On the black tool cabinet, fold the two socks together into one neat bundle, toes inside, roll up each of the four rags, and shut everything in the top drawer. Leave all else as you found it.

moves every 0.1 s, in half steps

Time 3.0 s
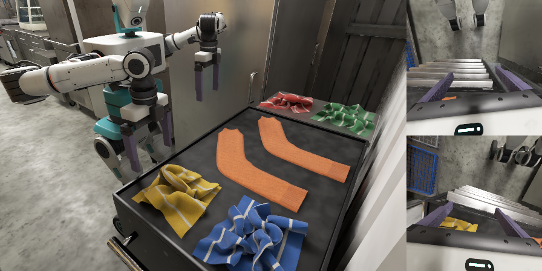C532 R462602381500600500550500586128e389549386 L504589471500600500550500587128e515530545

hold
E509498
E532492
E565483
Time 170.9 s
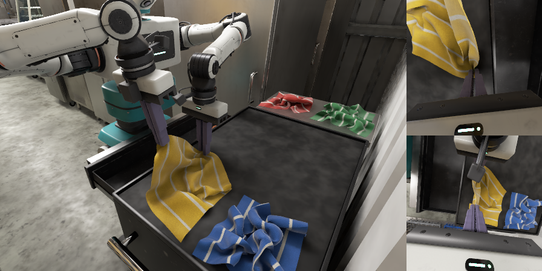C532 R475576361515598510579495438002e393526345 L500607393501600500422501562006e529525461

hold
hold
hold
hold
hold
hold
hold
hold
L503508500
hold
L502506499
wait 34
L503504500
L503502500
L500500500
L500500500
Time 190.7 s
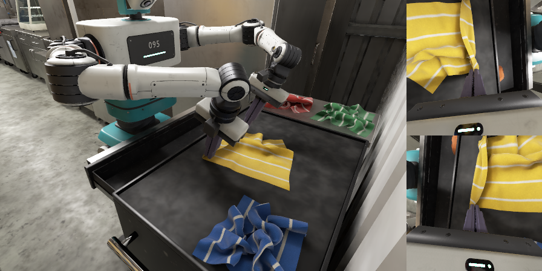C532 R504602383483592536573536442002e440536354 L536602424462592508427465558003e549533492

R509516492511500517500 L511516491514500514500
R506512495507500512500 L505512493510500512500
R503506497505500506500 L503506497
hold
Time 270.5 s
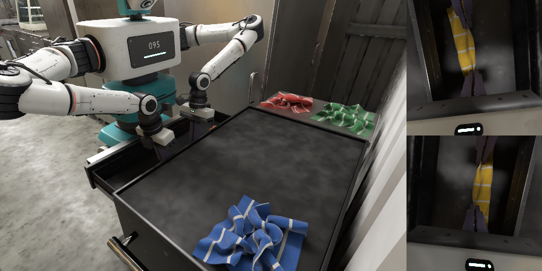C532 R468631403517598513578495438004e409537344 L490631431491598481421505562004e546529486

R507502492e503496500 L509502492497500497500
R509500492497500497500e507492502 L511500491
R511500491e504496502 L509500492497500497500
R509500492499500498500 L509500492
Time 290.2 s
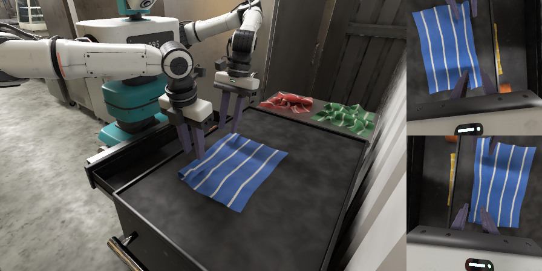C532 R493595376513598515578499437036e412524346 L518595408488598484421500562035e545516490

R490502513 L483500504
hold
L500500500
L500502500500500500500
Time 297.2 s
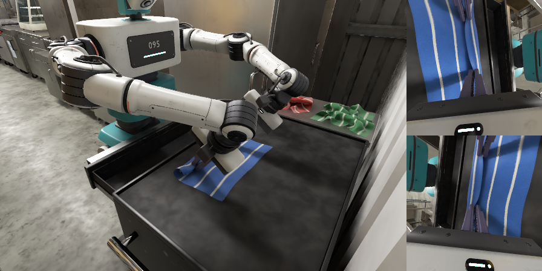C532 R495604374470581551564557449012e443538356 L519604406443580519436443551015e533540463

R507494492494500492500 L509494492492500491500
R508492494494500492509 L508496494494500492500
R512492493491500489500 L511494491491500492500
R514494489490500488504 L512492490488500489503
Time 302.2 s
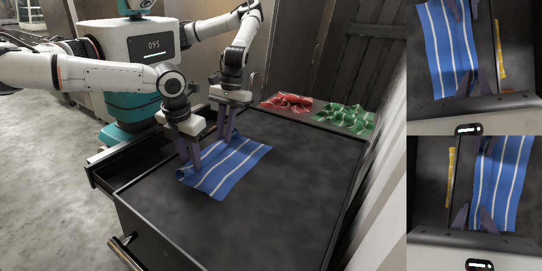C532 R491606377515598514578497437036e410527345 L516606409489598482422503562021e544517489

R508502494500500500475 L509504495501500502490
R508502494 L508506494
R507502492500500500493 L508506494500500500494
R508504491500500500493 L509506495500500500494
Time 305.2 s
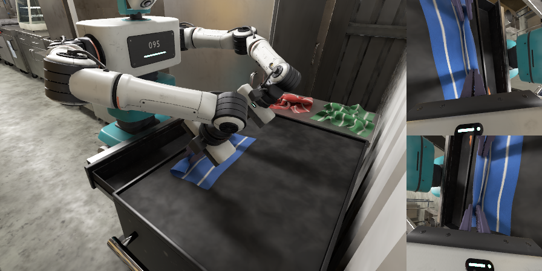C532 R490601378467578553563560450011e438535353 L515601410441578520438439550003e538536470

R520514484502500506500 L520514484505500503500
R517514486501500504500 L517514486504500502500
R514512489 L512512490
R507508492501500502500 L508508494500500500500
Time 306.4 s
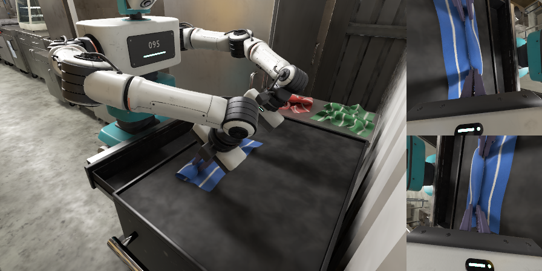C532 R496604374471583549566554448011e443536356 L521604405447584515433448553003e534538465

R512498490491500489510 L514500489489500486512
R511494491492502491506 L511496491491498489500
R508494494492500491500 L508494494492500491506
R509494492492500491500 L508490491492500491500
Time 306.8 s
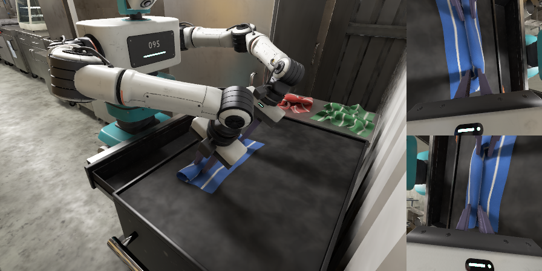C532 R498603372477587543570546444021e440534354 L524603403455589510429458556021e537534469

R511492491491500489500 L508490491494500492500
R512492490491500489507 L509492492494500492500
R514494489490500488508 L509492492492500491504e504476512
R511492491490500488500 L506490495492500491500
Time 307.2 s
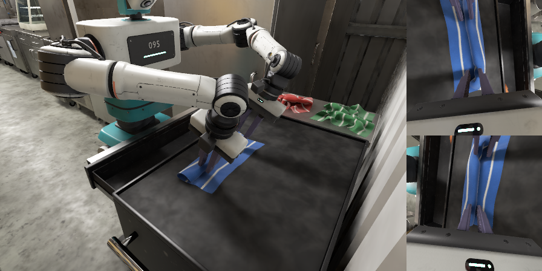C532 R501601369486592537573535441017e437531353 L526601401461592505426466558025e538530471

R505488496490500488510e475478492 L503488497491500489500
R502482499490500488500e470474491 L502484499491500489500
R500478500490500488500e470476491 L500478500491500489504
R498480501490500488500 L500480500490500488500
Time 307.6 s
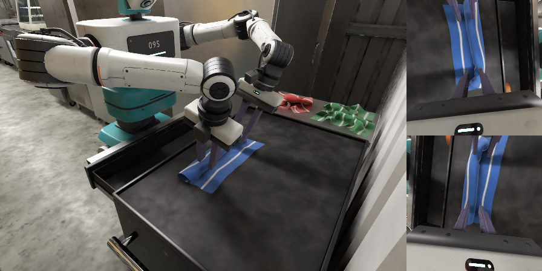C532 R501597369495595529576523439027e431526351 L526597401469595499424476560029e540524475

R495486504492500486506 L497486503489500486504
R489490509490500485500 L490490510489500486500
R480492516489500486503 L480492516489500486503
R469494525489500486500 L469494525487500487500
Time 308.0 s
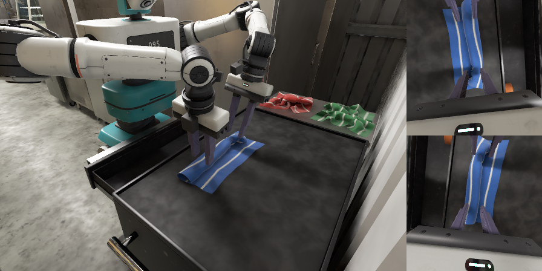C532 R498595372505598521578509438036e421523348 L523595403480598490422491562036e542517483

R464496529489500486500 L463496530487500487500
R467498529491500489500 L466496528490500488500
R473498521494500492500 L473498521492500491500
R486500511496500495500 L486500511
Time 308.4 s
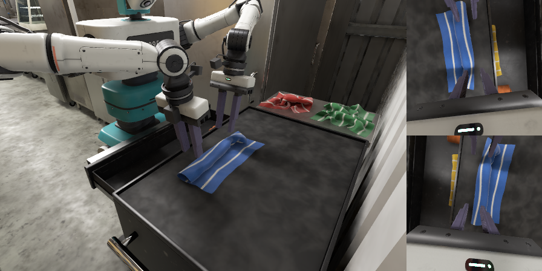C532 R491594377514598515578498438036e411521347 L516595409489598482421502562036e543511491

R495500504500500500503 L495500504500500500503
hold
hold
hold
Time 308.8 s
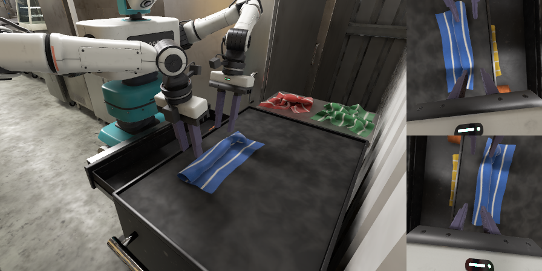C532 R491594377513598515578499438039e410521346 L516594409488598483421502562039e543511491

hold
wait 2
R499506493 L515506506502506499500
R497512484497500500497 L527512512502514499497
R497518480496500501500 L537518517502520499500
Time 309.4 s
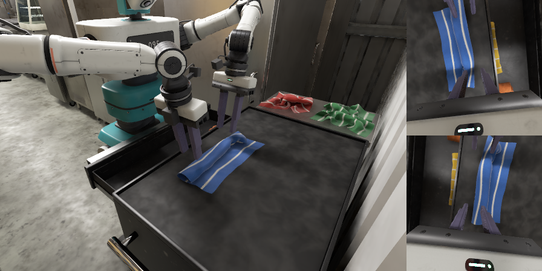C532 R491596376513598514578498437039e410522346 L519596410488598484425502566039e544512492

R497520480 L538522518502522496500
R499522486497500503500 L527524512502520496500
R499526493e506500501 L514526504502516496500
R500528497 L507528502
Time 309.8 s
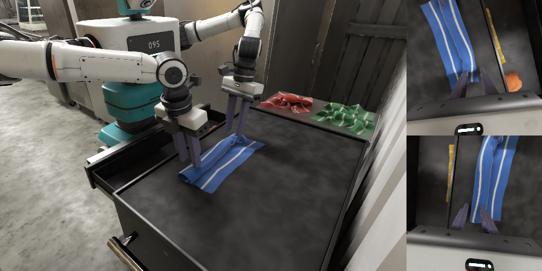C532 R490601373512599512578498438036e410523346 L525601413488598487436502576036e546516493

R499528498 L503528500e501506494
R500526500 L500524500500500500500e499504493
R500520500499500498500 L498518501
L500512500
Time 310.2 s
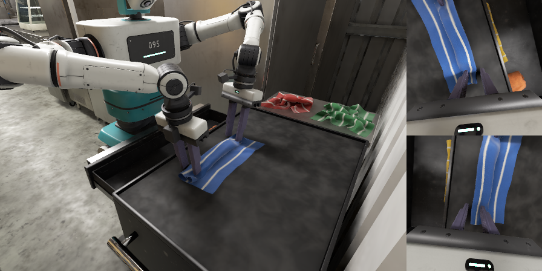C532 R490606372512599512578497438036e411524346 L525606413488598487436503577036e546518492

hold
R500506500
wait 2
R500504500 L498506501
L500504503
hold
R500502500501500502492 L500504500501500502492
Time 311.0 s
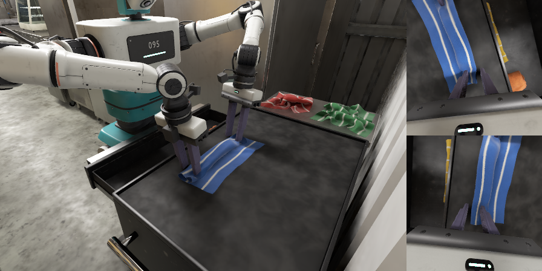C532 R490606372513599511578497438036e410524346 L525606413489598487436503577036e546518493

R502502496 L503504497
R506502495501500502483 L505504496501500502483
R506502495 L505504493
R506504495500500500492 L505504493501500502492
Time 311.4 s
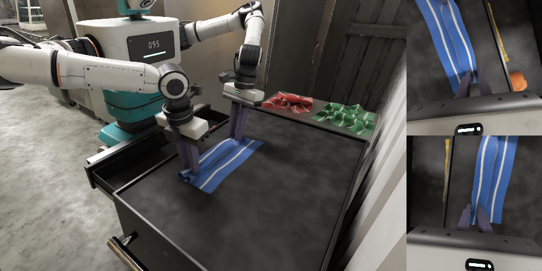C532 R491606372512599512578498438019e411524346 L526605412488598487436503577019e546518492

R508504494 L507504492
R508504494500500500494 L507504492500500500494
R508504494501500502494 L507506492500500500494
R507502492501500502494 L507504492
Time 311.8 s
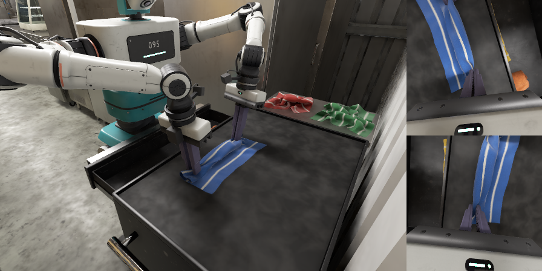C532 R493605371512599512578498438011e412525346 L527606411488598487436503577003e546519491

R505504493500500500494 L503506495
R503504497500500500495
R500504500500500500495
R500504500500500500495
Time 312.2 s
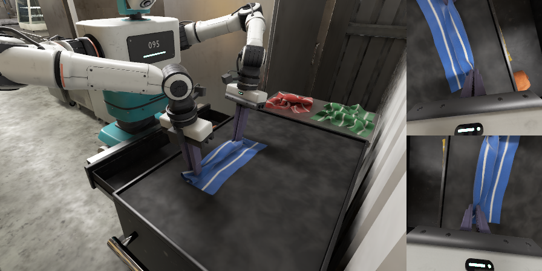C532 R493605370513599512578498438010e413525346 L528606410488598487436503577003e546519490

hold
hold
R497500503503500503500 L495502507503494500500
R492496506504500505500 L489498512505488503500
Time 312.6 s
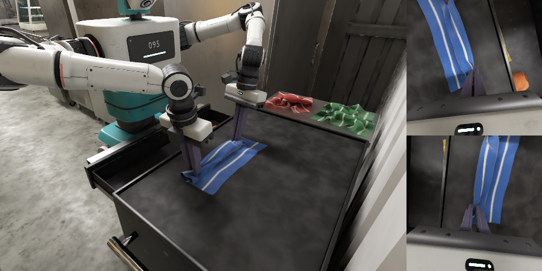C532 R493605370512599513578499438010e413525346 L527605411488599488434502575003e546519491

R488492510505498506500 L483494517505480506500
R483488514506498508500 L481488521506476508500
R483486514508500509500 L479484519510480510500
R483486514511500514500 L478486518513484513500
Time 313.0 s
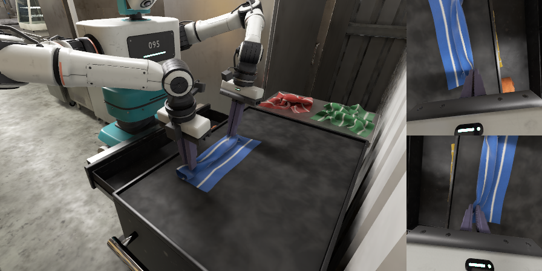C532 R490603373507598517578505438009e413524346 L523603415485598491424494565003e546517492

R482486512515500519500 L481486515514492517500
R483486514518500522500 L484486515518498522500
R483486514519500523500 L483486514519500523500
R483486514519500523500 L482486512519500523500
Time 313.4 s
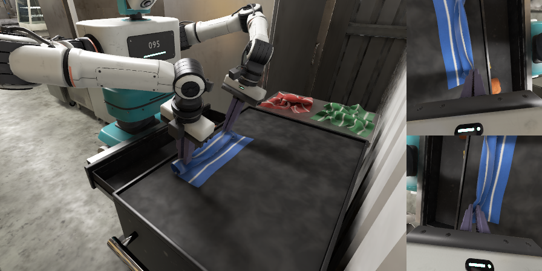C532 R485599376489595531575528440010e418525347 L519600418468595504425472560003e546520490

R481488515519500523500 L481488515519500523500
R480488516519500523500 L480488516519500523500
R480490516519500523500 L480490516519500523500
R480492516519500523500 L480494516519500523500
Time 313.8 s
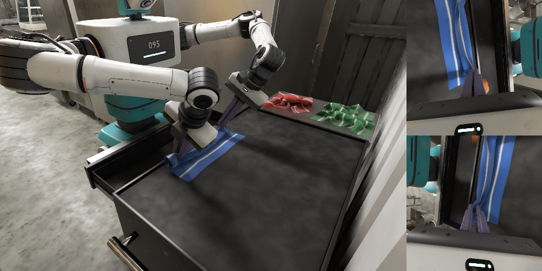C532 R481597379473586544568549446010e424527348 L514597422451586516432451554003e545525485

R478494518519500523500 L478494518520500522500
R478496518516500523500 L478494518518500522500
R481496515513500520500e521510507 L481496515515500519500
R486498514511500514500e517508505 L486498511511500514500
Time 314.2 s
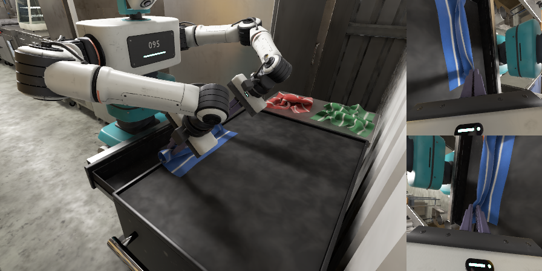C532 R477596383460575553559565453010e429531350 L510596425439575526441435547003e544530481

R492498506e507502502 L492500506
R497500500501500502500
hold
hold
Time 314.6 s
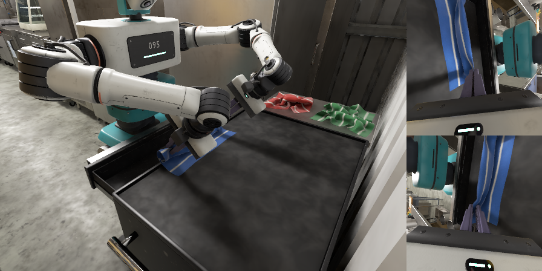C532 R476596383459573554558567454010e430531350 L509596425438573527442433546003e544532480

R494500505503500503500 L494500505503500503500e499494498
R488500510504500505500 L488500510504500505500e500496500
R481502515505500506500 L483500514505500506500
R478502518506500508500 L481502518506500508500
